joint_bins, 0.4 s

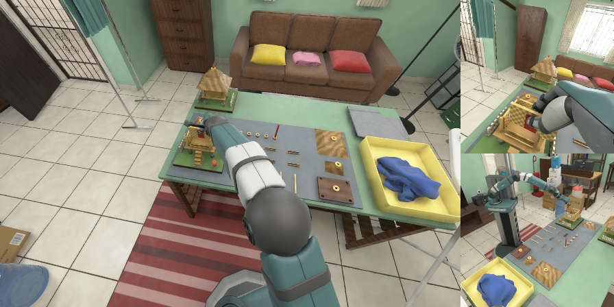R joints -91 53 64 15 41, 12 791 230, -40 29 -87, 51 86 5, 1, tips 16 37 124, 22 53 126, 4 53 126. Torso joints 655. Base. Head 72 54. Camera -37 242 803, 18 55 -81, 95 -32 0

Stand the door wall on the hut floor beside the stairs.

125 143 108 133 127 0 128 128 128 128 128 128 128 128 128 128 128 128 128 128 128
